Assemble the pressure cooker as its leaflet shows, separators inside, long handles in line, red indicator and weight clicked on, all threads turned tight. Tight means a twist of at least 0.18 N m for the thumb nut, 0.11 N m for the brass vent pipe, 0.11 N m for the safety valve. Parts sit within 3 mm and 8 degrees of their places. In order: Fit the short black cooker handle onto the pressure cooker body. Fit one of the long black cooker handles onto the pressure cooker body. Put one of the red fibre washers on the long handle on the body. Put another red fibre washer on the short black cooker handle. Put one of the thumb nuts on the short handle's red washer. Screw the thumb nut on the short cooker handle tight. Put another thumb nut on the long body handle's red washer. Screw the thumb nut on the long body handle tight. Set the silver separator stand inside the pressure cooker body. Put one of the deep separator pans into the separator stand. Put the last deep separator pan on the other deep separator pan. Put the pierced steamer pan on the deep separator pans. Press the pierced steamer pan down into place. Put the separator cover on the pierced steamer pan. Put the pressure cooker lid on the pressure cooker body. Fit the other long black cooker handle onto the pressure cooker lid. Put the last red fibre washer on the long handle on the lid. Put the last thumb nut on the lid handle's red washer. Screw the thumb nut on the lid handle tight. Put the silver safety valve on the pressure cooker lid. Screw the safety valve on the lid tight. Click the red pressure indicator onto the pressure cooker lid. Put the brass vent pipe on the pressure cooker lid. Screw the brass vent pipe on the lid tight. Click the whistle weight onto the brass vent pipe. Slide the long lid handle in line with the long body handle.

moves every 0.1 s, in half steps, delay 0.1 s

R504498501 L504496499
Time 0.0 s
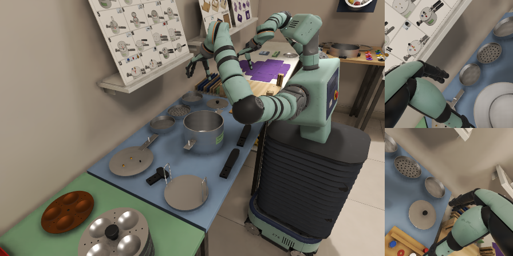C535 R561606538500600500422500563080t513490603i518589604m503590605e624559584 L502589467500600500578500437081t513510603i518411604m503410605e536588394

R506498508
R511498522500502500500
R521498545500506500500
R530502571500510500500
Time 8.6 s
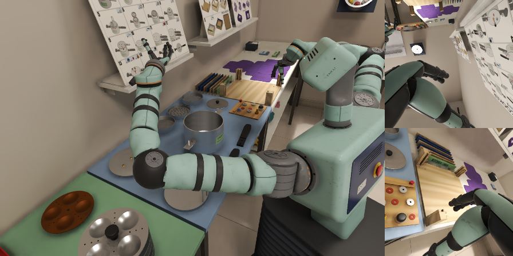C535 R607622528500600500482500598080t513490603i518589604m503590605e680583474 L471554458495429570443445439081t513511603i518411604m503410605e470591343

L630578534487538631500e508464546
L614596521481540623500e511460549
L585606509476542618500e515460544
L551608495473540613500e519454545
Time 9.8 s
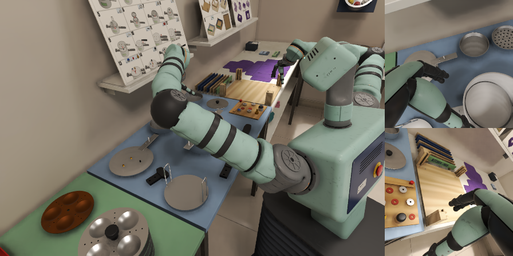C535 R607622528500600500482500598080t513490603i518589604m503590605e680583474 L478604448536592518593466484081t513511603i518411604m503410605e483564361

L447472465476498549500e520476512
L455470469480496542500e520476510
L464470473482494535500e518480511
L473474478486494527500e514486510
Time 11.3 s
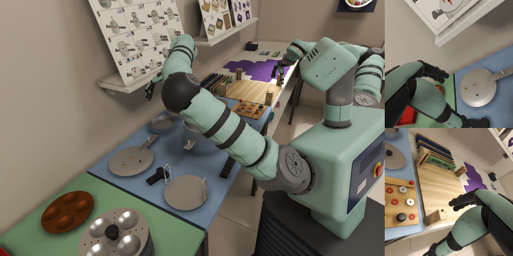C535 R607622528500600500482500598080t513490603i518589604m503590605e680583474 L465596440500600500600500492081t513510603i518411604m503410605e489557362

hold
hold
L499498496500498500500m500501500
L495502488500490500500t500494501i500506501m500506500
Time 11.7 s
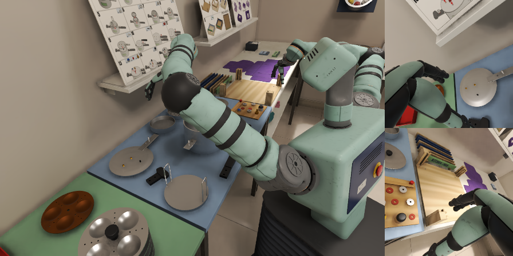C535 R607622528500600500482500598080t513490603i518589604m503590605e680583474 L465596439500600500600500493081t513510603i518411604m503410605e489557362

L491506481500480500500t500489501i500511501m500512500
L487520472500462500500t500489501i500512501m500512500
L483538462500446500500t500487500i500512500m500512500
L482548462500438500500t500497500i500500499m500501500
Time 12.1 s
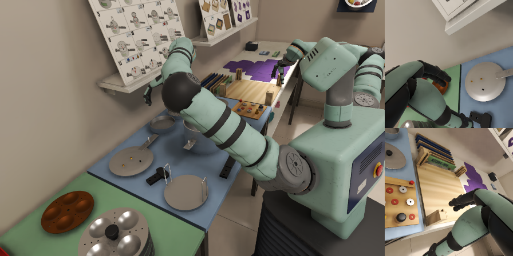C535 R607622528500600500482500598080t513490603i518589604m503590605e680583474 L462601434500600500598500520062t513499605i518424606m503423605e489557362

L483554464500436500500t500490500i500506500m500503500
L484558467500436500500t500497500i500502500m500502500
L486558469498434499500t500495500i500506500m500505500
L487558472498434499500m500505500
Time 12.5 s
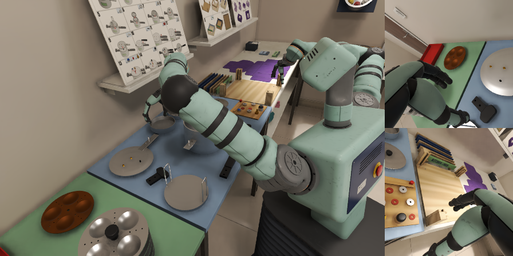C535 R607622528500600500482500598080t513490603i518589604m503590605e680583474 L459614427500600500576500565052t513492605i518428605m503427605e487561368

L489560472500436500500t500490500i500507500
L487560472500436500500t501476496i500515499m500507499
L487560473500434500500t500501500i500499500m500501500
L488562474500434500500i500496500
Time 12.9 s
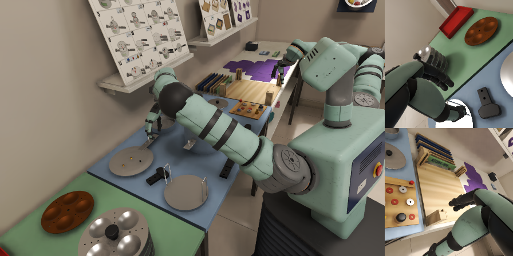C535 R607622528500600500482500598080t513490603i518589604m503590605e680583474 L456630421500600500528500596033t513480604i518436605m504432605e484569373

L490562475500436500500
L490562476500436500500
L490562476500436500500
Re495498503 L490562476500436500500i500499500e473566499
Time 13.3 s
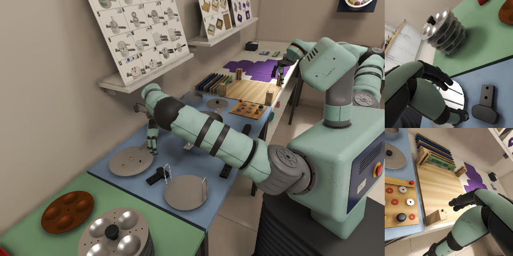C535 R607622528500600500482500598080t513490603i518589604m503590605e680583474 L453644416500600499479501598047t513491605i518431605m503431605e478581375

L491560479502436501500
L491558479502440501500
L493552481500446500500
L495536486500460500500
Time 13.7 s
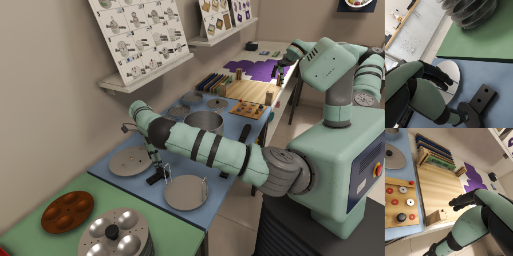C535 R607622528500600500482500598080t513490603i518589604m503590605e680583474 L451656412500600499442501581048t513491605i518430605m503430605e473594372

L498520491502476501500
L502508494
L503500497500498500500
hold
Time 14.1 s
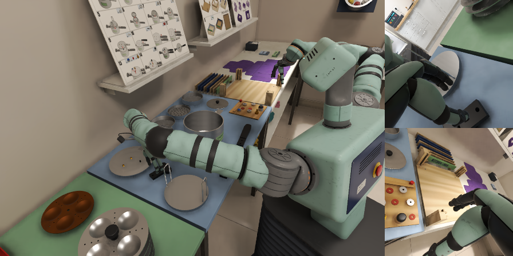C535 R607622528500600500482500598080t513490603i518589604m503590605e680583474 L451659411500600500433500574048t513491605i518430605m503430605e472597370

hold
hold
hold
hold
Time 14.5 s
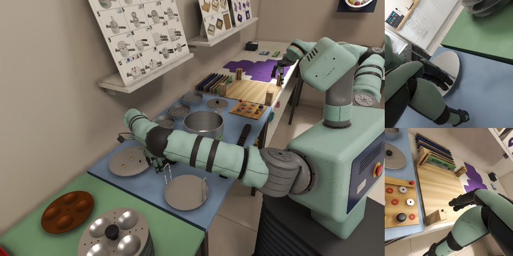C535 R607622528500600500482500598080t513490603i518589604m503590605e680583474 L451659412500600500433500574048t513491605i518430605m503430605e472597371

L506498508
L509498519
L515496535
L521496551
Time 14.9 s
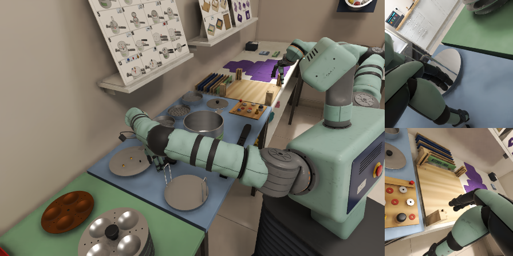C535 R607622528500600500482500598080t513490603i518589604m503590605e680583474 L453659416500600500433501575048t513491605i518430605m503430605e474597375

L524498556
L523498552
L517496536
L511496520
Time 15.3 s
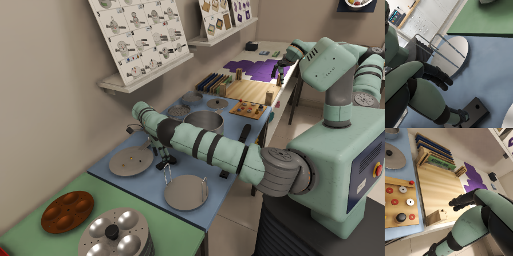C535 R607622528500600500482500598080t513490603i518589604m503590605e680583474 L457659428500600499433501574048t513491605i518430605m503430605e479600386

L506496508502500501500
hold
hold
hold
hold
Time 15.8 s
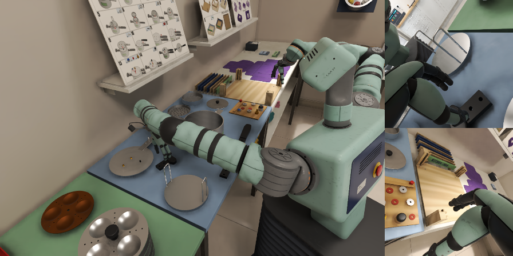C535 R607622528500600500482500598080t513490603i518589604m503590605e680583474 L457659429500600500433500574048t513491605i518430605m503430605e479600388

L504498495
hold
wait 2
L506498502500498500500
L508498508
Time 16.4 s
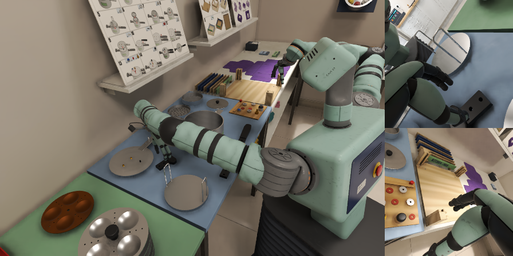C535 R607622528500600500482500598080t513490603i518589604m503590605e680583474 L458659429500600500433500574048t513491605i518430605m503430605e479600388

L508498508500498500500
L507498506
L504498501500498500500
L502498499
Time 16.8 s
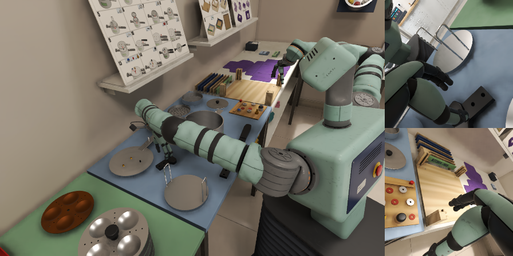C535 R607622528500600500482500598080t513490603i518589604m503590605e680583474 L459659432500600500432500573048t513491605i518430605m503430605e481601390

hold
hold
L502518494
L501538496
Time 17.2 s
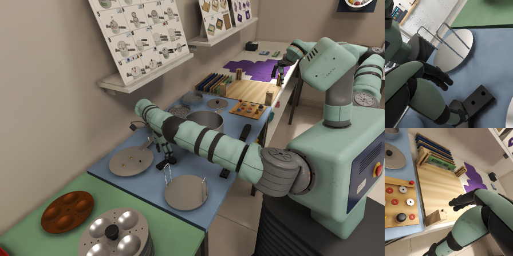C535 R607622528500600500482500598080t513490603i518589604m503590605e680583474 L459660432500600500432500573048t513491605i518430605m503430605e481602390

L502544499502500501500
L503540497
L504530495
L503516497
